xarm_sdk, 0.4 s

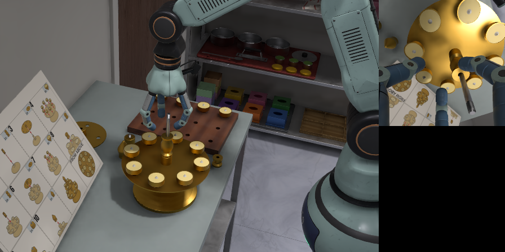R 435 -93 196, 2 2 -100, -22 97 2, 51, tips 0 -34 147, 29 17 146, -29 17 146. Base. Camera 394 942 901, -2 -82 -57, -100 -2 6
arm.set_servo_cartesian([435.4, -93.5, 196.4, 178.9, 1.2, -167.1])
arm.set_gripper_position(306)
arm.move_thumb(0.0, -33.5, 146.5)
arm.move_index(29.0, 16.6, 146.3)
arm.move_middle(-29.3, 16.6, 146.4)
base.move(0.0, 0.0, 0.0)

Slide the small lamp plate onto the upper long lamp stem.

arm.set_servo_cartesian([501.7, -160.1, 177.9, 181.5, 3.8, -169.7])
arm.set_gripper_position(285)
arm.move_thumb(0.0, -32.6, 146.7)
arm.move_index(28.2, 16.2, 146.2)
arm.move_middle(-28.1, 15.9, 146.4)
